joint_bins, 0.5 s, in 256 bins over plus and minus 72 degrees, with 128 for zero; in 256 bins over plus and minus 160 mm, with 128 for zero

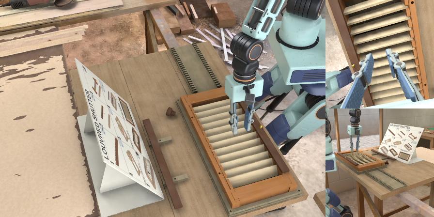R joints -55 22 -8 123 19 32 -73, 285 332 108, -4 14 -99, 97 25 0, 32. Torso joints 338. Camera 548 1135 1056, -2 -69 -73, -100 5 -2

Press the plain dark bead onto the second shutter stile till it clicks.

143 152 126 89 129 146 116 59 128
